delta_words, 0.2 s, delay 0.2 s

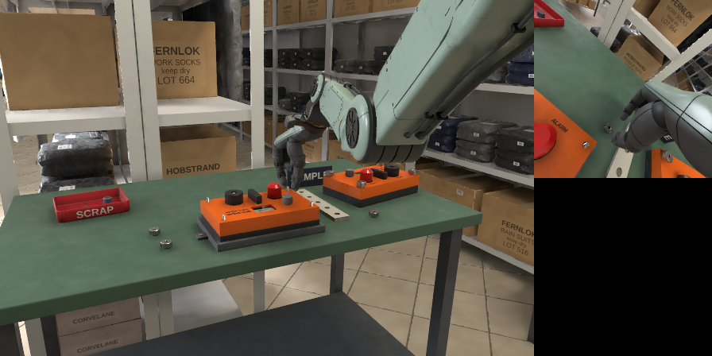R 56 311 1033, 0 100 0, -52 0 85, 17, tips 20 31 149, 20 81 150, 8 53 89, -13 49 79. Base. Camera 367, 0 28 96, 100 0 0

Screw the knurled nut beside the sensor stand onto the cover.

R left 11 down 27 near 6 ccw 1t499500500i500500500m500500500r500500500 B500500500
